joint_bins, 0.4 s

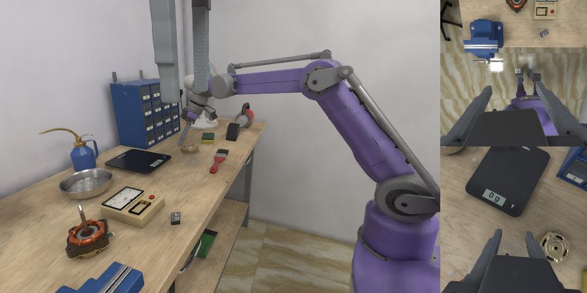R joints 17 36 90 20 65 -45, 658 -320 92, 37 16 -91, 39 -92 -1, 42. L joints -1 -2 48 0 82 7, 348 170 380, 0 0 -100, 9 -100 0, 80. Torso joints 282. Camera 220 404 411, 32 -87 -38, -94 -35 1

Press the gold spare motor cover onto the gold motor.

149 173 96 120 145 115 134 128 128 128 128 128 128 255 128
